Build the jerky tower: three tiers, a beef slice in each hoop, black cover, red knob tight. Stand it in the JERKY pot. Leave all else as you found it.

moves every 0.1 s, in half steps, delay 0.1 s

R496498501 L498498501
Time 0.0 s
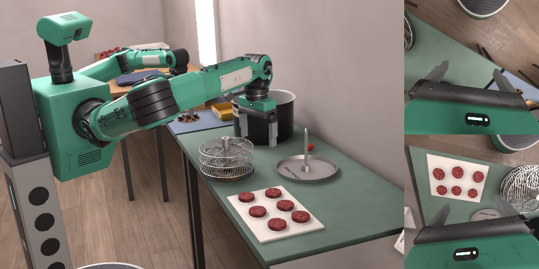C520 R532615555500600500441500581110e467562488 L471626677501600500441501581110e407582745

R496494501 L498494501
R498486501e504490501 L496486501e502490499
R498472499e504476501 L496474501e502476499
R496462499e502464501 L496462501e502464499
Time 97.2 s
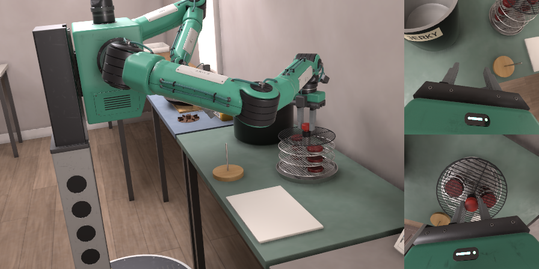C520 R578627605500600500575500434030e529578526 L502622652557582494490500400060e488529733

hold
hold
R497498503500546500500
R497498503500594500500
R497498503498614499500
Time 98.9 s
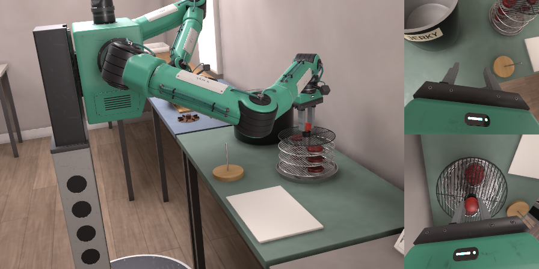C520 R578627605500600501409501459030e527586527 L502622652557582494490500400060e488529733

R496498501499614502500
R496498501499614502500
R496498501499608502500e500514515
R494498502499584502500
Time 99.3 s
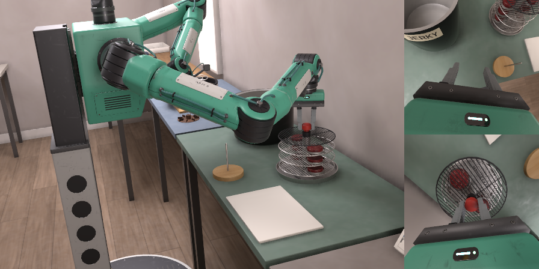C520 R578627605500600500407500538030e526590529 L502622652557582494490500400060e488529733

R494498502499556502500
R494498502501542502500
R494498502501538502500
R494498502501536502500
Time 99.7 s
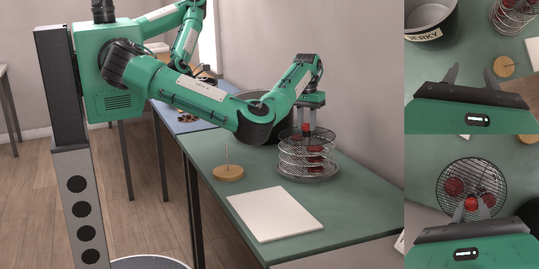C520 R578627605500600500427500568030e526592530 L502622652557582494490500400060e488529733

R494498502501542502500e504490501
R494498502501568502500e506486498
R494498502501596502500
R494498502501612502500e502502506
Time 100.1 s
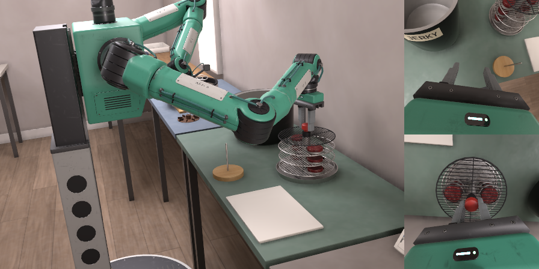C520 R578627605500600500468500595030e526591530 L502622652557582494490500400060e488529733

R494498502501614502500e501498504
R495498503501612502500
R495498503500614500500e502504506
R495498503500614500500e502496501
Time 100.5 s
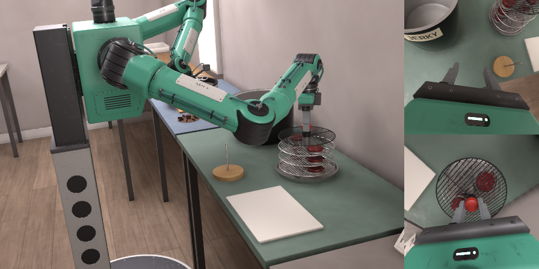C520 R578627605500600500538500592030e526591530 L502622652557582494490500400060e489529733

R495498503500616500500
R495498503500614500500e501502504
R495498503500610500500e504494501
R495498503500584500500
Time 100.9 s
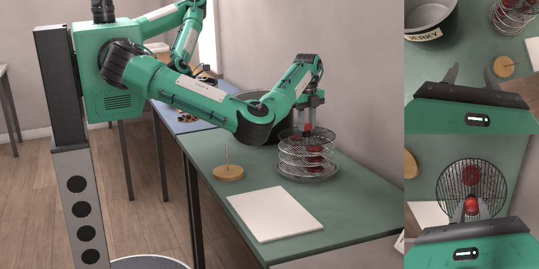C520 R578627605500600501597500524030e526591529 L502622652557582494490500400060e488529733

R497498503500554500500
R497498503500540500500
R497498503498538501500
R497498503498538501500
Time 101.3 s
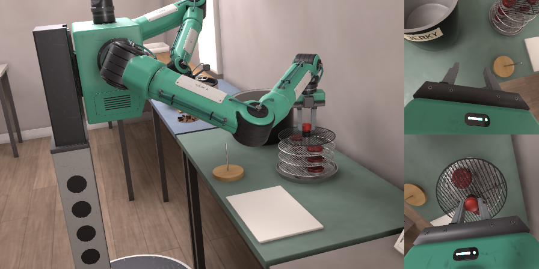C520 R578627605500600501600500493030e526592530 L502622652557582494490500400060e488529733

R497498503500534500500
R497498503500522500500
hold
hold
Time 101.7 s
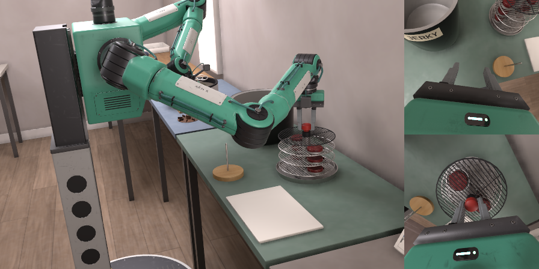C520 R578627605500600500596500472030e525594531 L502622652557582494490500400060e488529733

R497498503500498500512
hold
hold
R499496502500500500500
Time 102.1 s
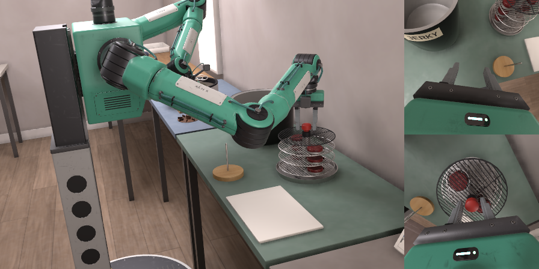C520 R578627605500600500596500473042e525594531 L502622653557582494490500400060e488529733

R498496501500492500500
R498498501500452500500
R498500499500406500500e506478492
R498500501500384500500
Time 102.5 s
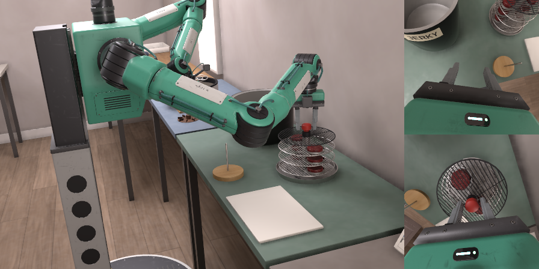C520 R578627605500600500600500507042e526592530 L502622653557582494490500400060e488529733

R498498501500378500500
R496498501500378500500
R498498501500380500500e507476494
R498498501500378500500
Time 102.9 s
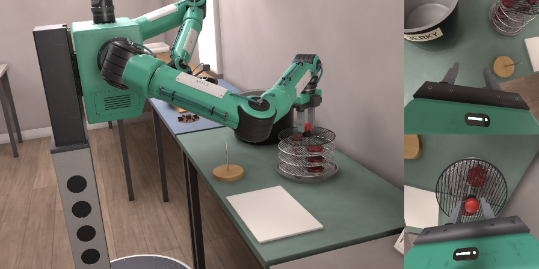C520 R578627605500600500558500581042e527587528 L502622653557582494490500400060e488529733

R498496501501378502500
R498496501501378502500
R498498501500380500500e506482498
R498498501500380500500
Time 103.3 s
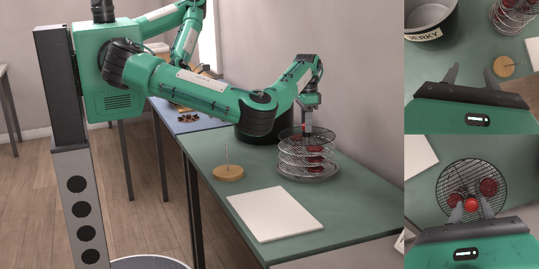C520 R578627605500600500474500596042e528583527 L502622652557582494490500400060e489529733

R496498501500380500500
R497498503500378500500e506480498
R498496501500378500500
R498496501500378500500
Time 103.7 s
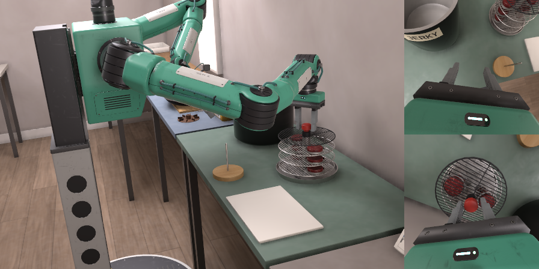C520 R578627605500600500409500541042e529579526 L502622652557582494490500400060e488529733

R498498501500378500500
R498498501500378500500
R498498501500380500500
R496498501500380500500e504484501
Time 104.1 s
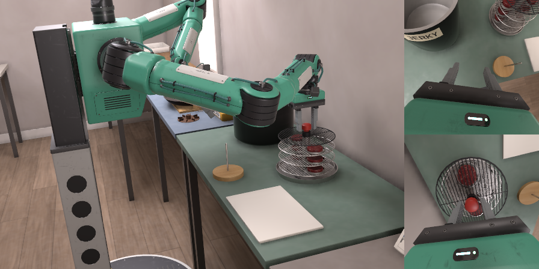C520 R578627605500600500411500455042e529577525 L502622652557582494490500400060e488529733

R496496501500380500500
R498496501500378500500
R498498501500380500500
R498498501500380500500
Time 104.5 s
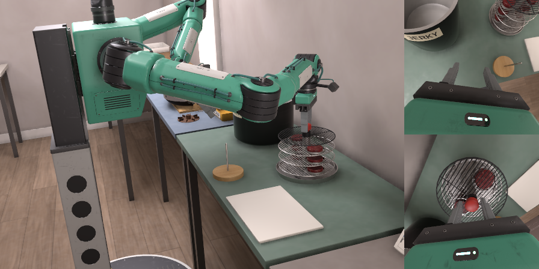C520 R578627605500600500478500402042e530574525 L502622652557582494490500400060e488529733

R498498501500378500500e505484503
R498498501502378499500
R498496501500386500460
R496498501500428500460
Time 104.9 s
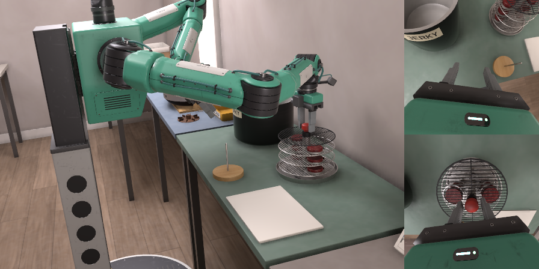C520 R578627605500600500561500420041e530571525 L502622652557582494490500400060e488529733

R497498503500474500460
hold
hold
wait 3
R496500501500544500500
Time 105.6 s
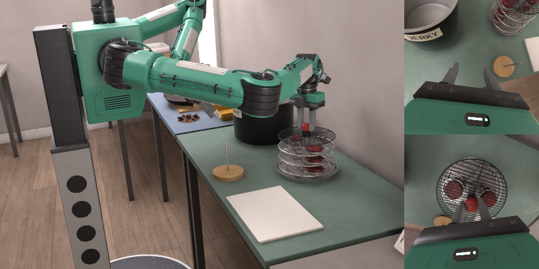C520 R578627605500600500569500428031e530571525 L502622652557582494490500400060e488529733

R496500501500590500500
R496500501500610500500e502506506
R496498501500614500500
R497498503500614500500
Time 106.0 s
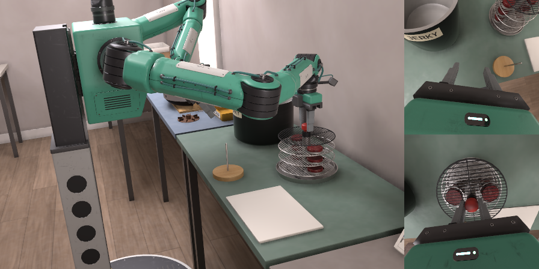C520 R578627605500600500525500403031e530572525 L502622652557582494490500400060e488529733

R497498503500614500500
R497498503500612500500
R497498503499612498500
R497498503499614498500e500510506
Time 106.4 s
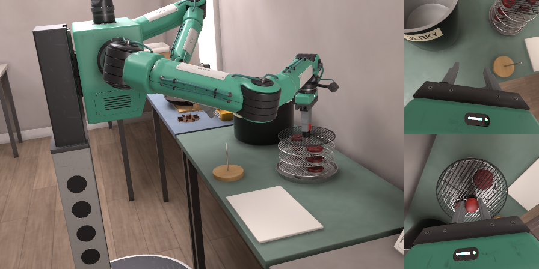C520 R578627605500600500446500416031e529575525 L502622652557582494490500400060e488529733

R497498503500614500500
R497498503500612500500
R497498503500614500500
R497498503500614500500e500512506
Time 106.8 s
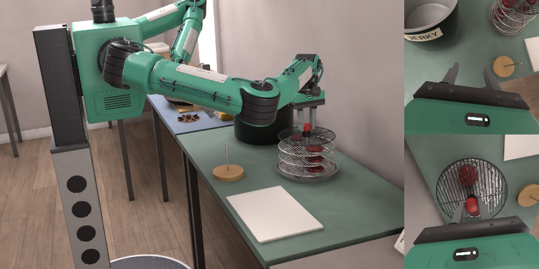C520 R578627605500600500400500492031e529578526 L502622652557582494490500400060e489529733

R497498503500612500500
R497498503500612500500
R497498503499614498500
R497498503499614498500e501512510
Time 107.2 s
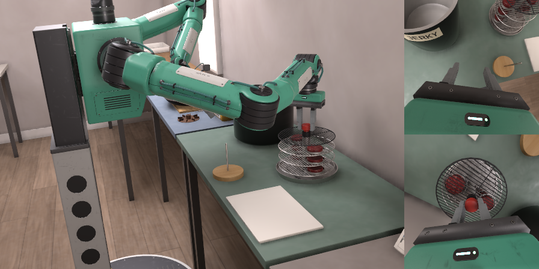C520 R578627605500600500426500567031e528581526 L502622652557582494490500400060e488529733

R497498503500612500500
R499498502498614501500
R499498502498612501500
R499498502498614499500
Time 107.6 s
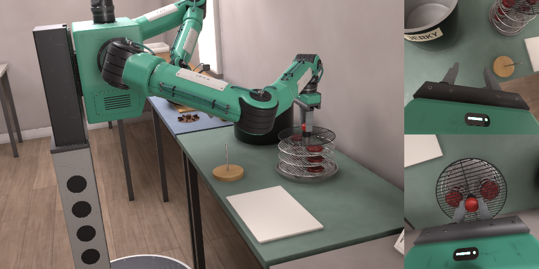C520 R578627605499600500499500600031e528584528 L502622652557582494490500400060e489529733

R499498502498612499500e498514509
R498498501498612499500
R496498501498612501500
R496498501498612501500
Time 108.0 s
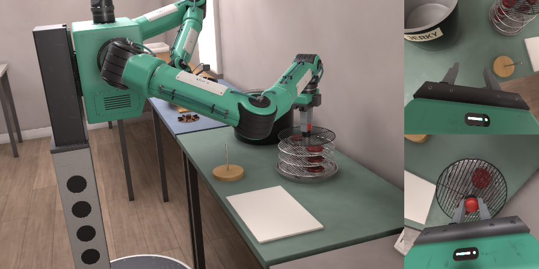C520 R578627605500600500572500569031e527588529 L502622652557582494490500400060e488529733

R496498501498612501500e497518513
R496498501498614501500
R496498501498606501500
R496498501500568500500
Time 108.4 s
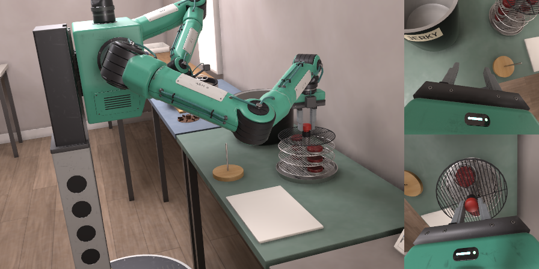C520 R578627605500600500600500495031e526593531 L502622652557582494490500400060e489529733

hold
hold
hold
R496498501500500500511
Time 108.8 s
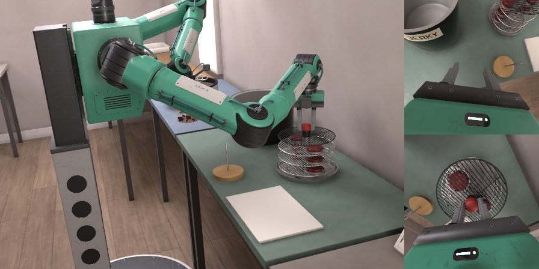C520 R578627605500600500597500475031e525593531 L502622652557582494490500400060e489529733

hold
hold
hold
R498498501500472500500
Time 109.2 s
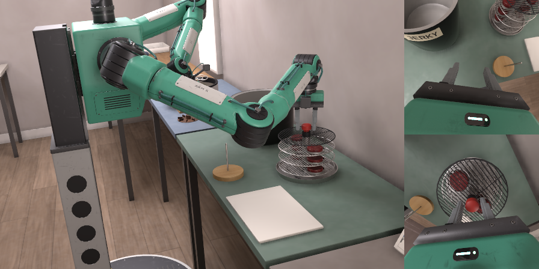C520 R578627605500600500597500475042e525594531 L502622652557582494490500400060e489529733

R498500501500426500500e507482496
R498500501500392500500
R498498501500380500500
R498498501500378500500e509474496
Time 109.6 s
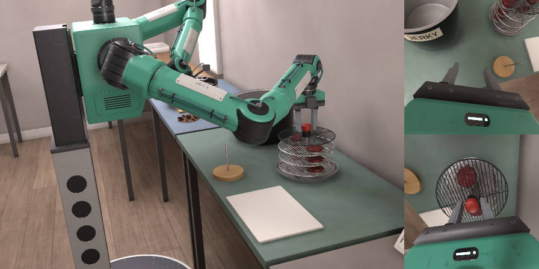C520 R578627605500600500591500541042e526590529 L502622652557582494490500400060e488529733

R498498501500380500500
R498496501502378499500
R496498501502378499500
R498498501500380500500
